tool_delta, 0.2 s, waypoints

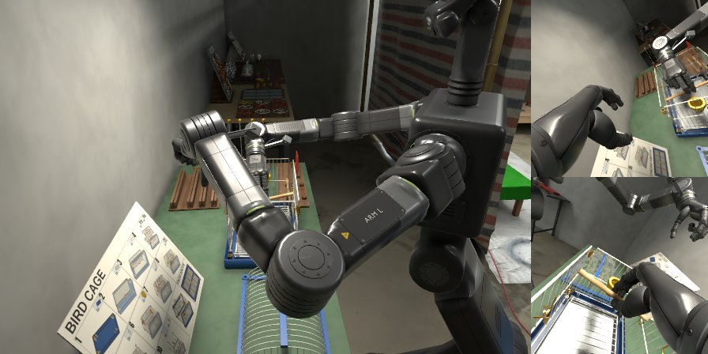R -18 567 1001, 9 92 -39, -7 -39 -92, 5, tips 14 33 125, 24 52 126, 6 53 125, -10 43 56, -22 42 51. L -158 376 802, -12 94 32, 33 35 -88, 55, tips 15 -12 124, 24 -82 125, 6 -82 126, -10 -40 66, -21 -39 60. Base. Camera 752, -1 44 90, 100 2 0

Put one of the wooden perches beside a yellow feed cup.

R501490521500490496495t500511497i499495498m500495498r500499500l501499501 L500500500500500500501t500500500i500500500m500500500r500500500l500500500 B500500500
